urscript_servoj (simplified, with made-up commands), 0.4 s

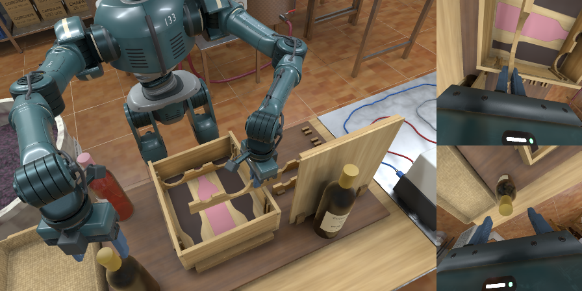R joints 105 16 -98 28 -84 94 -148, 662 -266 347, 12 -4 -99, 35 94 0, 76. L joints 82 22 -80 69 84 -91 -44, 562 110 192, 0 -7 -100, -100 0 0, 8. Torso joints 463. Base. Camera 948 -95 876, -61 18 -77, 39 92 -9
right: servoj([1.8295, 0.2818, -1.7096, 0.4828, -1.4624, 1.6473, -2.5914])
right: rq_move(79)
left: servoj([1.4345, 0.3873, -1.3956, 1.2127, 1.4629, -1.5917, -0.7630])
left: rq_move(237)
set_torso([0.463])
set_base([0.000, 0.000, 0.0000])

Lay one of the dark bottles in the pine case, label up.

right: servoj([1.8296, 0.2817, -1.7094, 0.4836, -1.4621, 1.6477, -2.5906])
left: servoj([1.4485, 0.1711, -1.3862, 0.9255, 1.4411, -1.5669, -0.8339])
left: rq_move(255)
